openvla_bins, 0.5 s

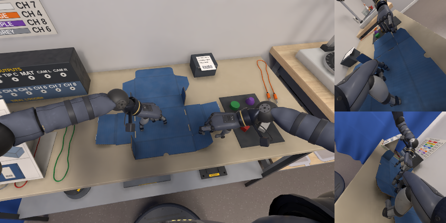R 167 98 657, -31 55 78, -95 -21 -23, 29, tips 16 16 107, 16 77 108, 6 44 74, -10 40 66, -21 39 59. L -58 62 699, 0 59 81, -95 25 -18, 59, tips 15 4 124, 15 -97 125, 6 -44 74, -10 -40 66, -22 -39 60. Camera 617, 0 -59 -81

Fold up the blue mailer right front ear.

101 136 128 127 131 126 78 128 128 128 128 128 128 128 128 128 128 128 128 128 128 128 128 128 128 128 128 128 115 128 127 128 128 129 128 128 128 128 128 128 128 128 128 128
